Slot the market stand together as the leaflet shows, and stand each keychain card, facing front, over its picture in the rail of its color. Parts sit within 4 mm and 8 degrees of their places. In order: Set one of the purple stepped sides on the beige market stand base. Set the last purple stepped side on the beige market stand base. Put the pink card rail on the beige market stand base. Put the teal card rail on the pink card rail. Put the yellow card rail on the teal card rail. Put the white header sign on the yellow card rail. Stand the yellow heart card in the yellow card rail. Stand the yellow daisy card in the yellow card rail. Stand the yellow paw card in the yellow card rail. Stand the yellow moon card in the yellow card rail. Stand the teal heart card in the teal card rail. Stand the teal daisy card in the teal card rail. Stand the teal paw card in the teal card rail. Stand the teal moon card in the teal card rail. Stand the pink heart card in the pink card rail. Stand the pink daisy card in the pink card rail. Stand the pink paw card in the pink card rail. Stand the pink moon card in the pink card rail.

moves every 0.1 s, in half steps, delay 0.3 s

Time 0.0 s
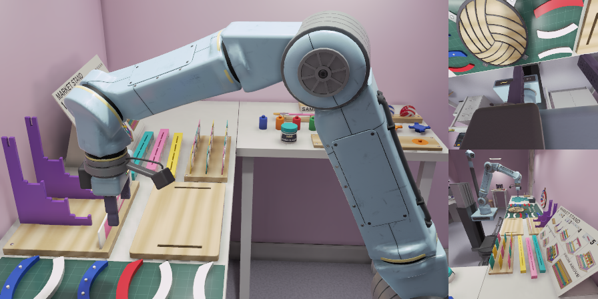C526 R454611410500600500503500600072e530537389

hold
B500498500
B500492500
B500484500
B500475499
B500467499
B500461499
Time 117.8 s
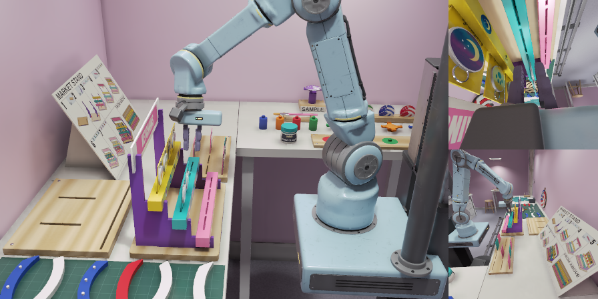C526 R476625511496597475600504496016e546533505

R502510599
R499516601
R497520602499500498500e445528534
R496524598
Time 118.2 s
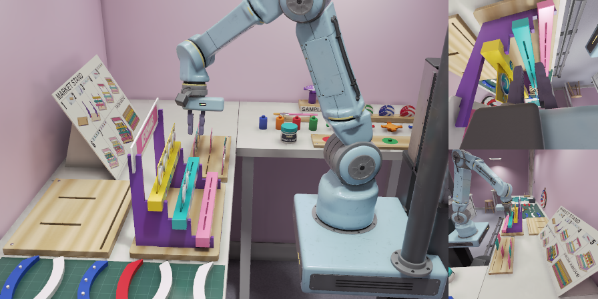C526 R477625533496597475600503496016e541535510

R494528598500500497500
R496530601
R494530598
R495530596500500500500
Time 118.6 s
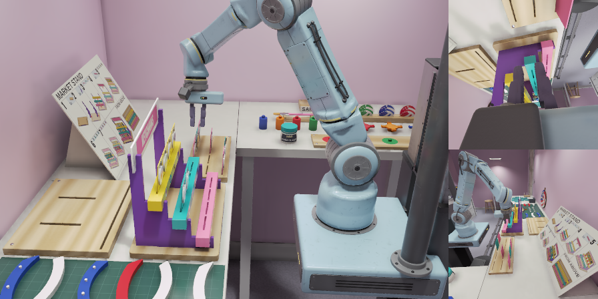C526 R477629555497597474600502496016e530540518

R495530596
R496530594500500497500
R495530584
R496532558
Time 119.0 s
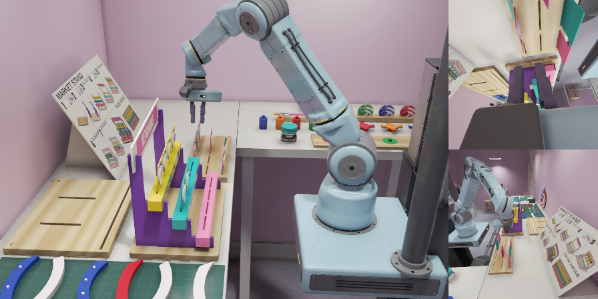C526 R476636577498597474600501496016e519549531

R500530530
R500520510
hold
hold
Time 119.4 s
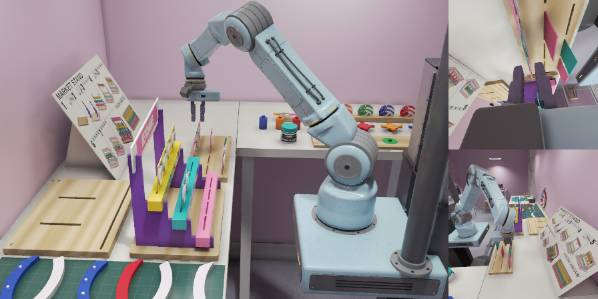C526 R475643594500597474600500497016e513559544

hold
R500514500
R502530499
R502534499
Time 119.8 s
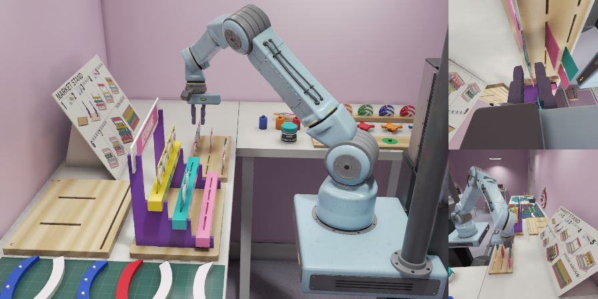C526 R475645596499597474600500496016e512560545

R502526499
R502516499
hold
R500500500
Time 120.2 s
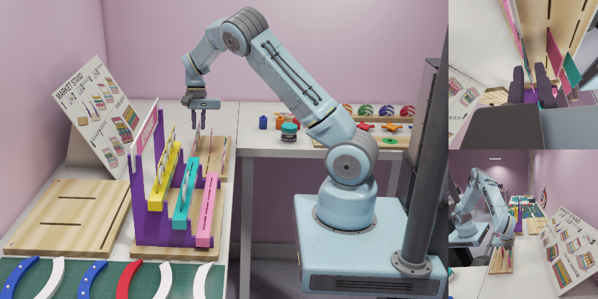C526 R475650595499597474600500496016e511562546

R500498500500500500484
hold
R500500500
hold
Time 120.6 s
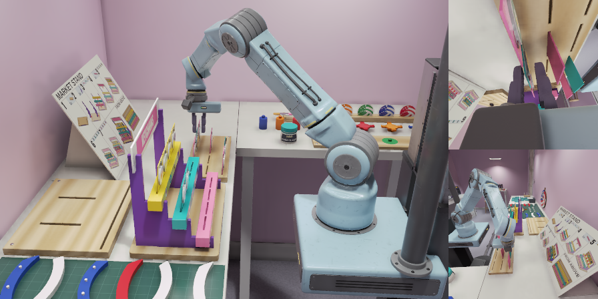C526 R475652595499597474600500496016e510563546

hold
hold
hold
hold
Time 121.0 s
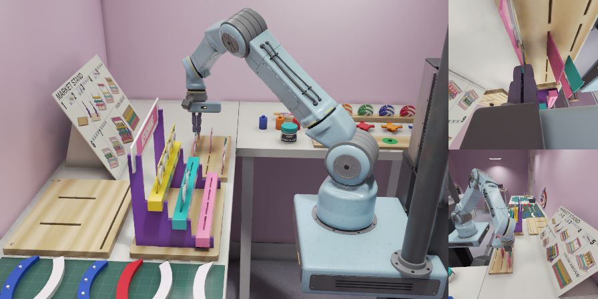C526 R475652595499597474600500496001e510562546

R500476500
R500450500
R500422500
R500408497
R503404488
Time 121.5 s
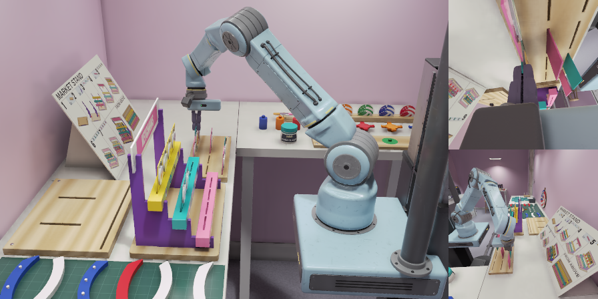C526 R475649595499597474600500496001e511562546

R505418471
R507444440
R510470414500500503500
R510482400
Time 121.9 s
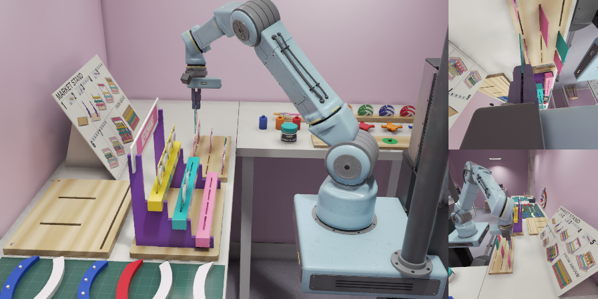C526 R476629593499597475600500496001e517554542

R512488396500500503500e541458431
R511490392
R512490393500500503500
R508490394
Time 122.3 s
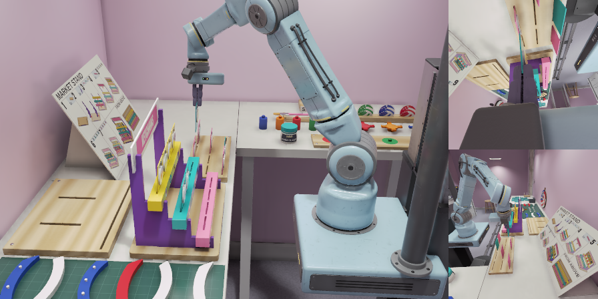C526 R478623575497597475600502496001e526545530

R504492392
R498496391
R495498394
R492500393
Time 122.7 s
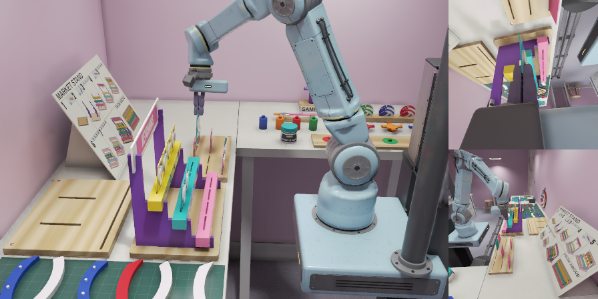C526 R480621551495597475600504496001e537537518

R490500394
R490506400
R490512407
R491520434
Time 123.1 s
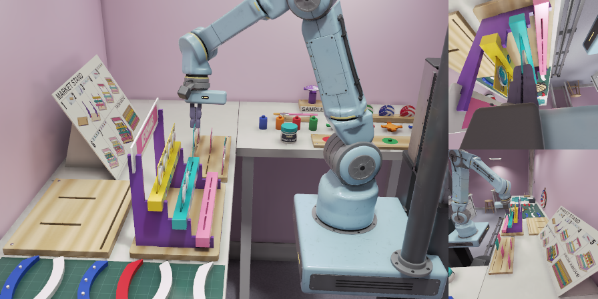C526 R479620528496597475600503496001e546533510

R493524460
R496518481
hold
hold
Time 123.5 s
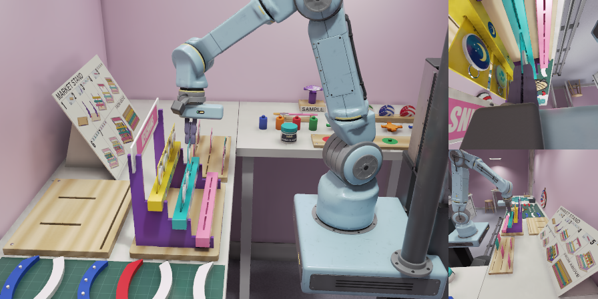C526 R477624511496597475600503496001e547533506

hold
R503504500
R506508501
R504512502
R501514502
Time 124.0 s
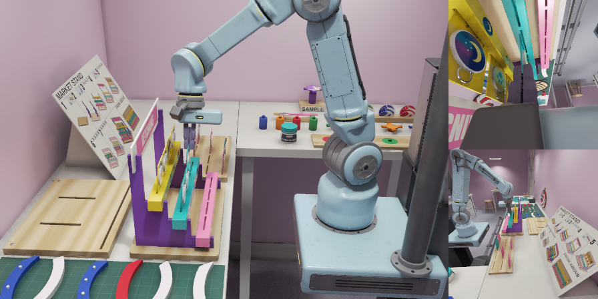C526 R477625509496597474600504496001e546533505

R500518500
R499522498
R500514500
R500504500
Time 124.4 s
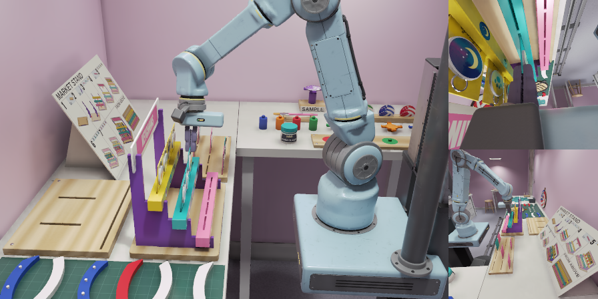C526 R477627510496597474600504496001e546533505

hold
hold
R500500500502500499510
hold
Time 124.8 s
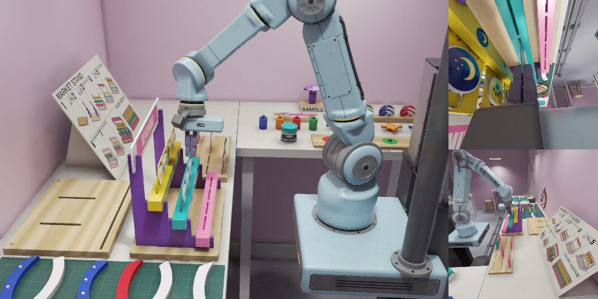C526 R477630509495597474600504496001e544534504

hold
hold
hold
hold
